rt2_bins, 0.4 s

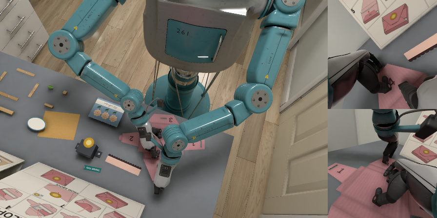R 474 -45 819, -6 50 -86, 99 12 0, 27, tips 16 17 106, 16 76 107, 6 44 74. L 598 -19 822, -1 0 -100, -100 2 1, 18, tips 17 -25 106, 17 -71 109, 6 -44 74. Base. Camera 718 -29 1733, -40 -3 -92, -19 98 5

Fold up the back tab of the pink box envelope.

0 128 128 128 128 128 128 178 128 128 128 128 128 128 128 128 128 128 128 128 128 128 128 217 128 128 128 128 130 127 128 128 128 128 128 128
